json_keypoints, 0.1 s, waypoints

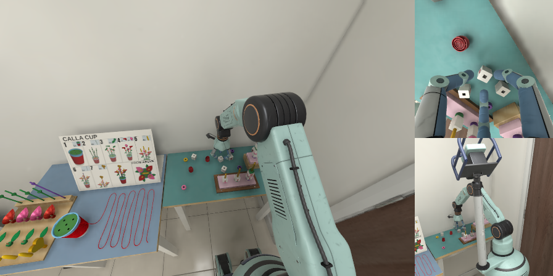R 541 53 853, -1 0 -100, 33 -95 0, 43, tips 0 -29 147, 26 15 147, -25 15 147. Base. Camera 53 199 1523, 69 -9 -72, -13 -99 0
{"arm": {"points": [541.2, 53.3, 973.4, 530.4, 83.0, 853.5, 550.8, 23.8, 853.3], "thumb": [0.0, -29.4, 146.6], "index": [25.5, 14.8, 147.0], "middle": [-25.0, 14.8, 146.8]}, "base": [0.0, 0.0, 0.000]}

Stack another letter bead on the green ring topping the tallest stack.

{"arm": {"points": [540.9, 52.4, 956.4, 530.0, 82.0, 836.5, 550.8, 23.0, 836.3], "thumb": [0.0, -29.5, 146.5], "index": [25.4, 14.8, 147.1], "middle": [-24.6, 14.5, 146.7]}, "base": [0.4, 0.1, 0.000]}
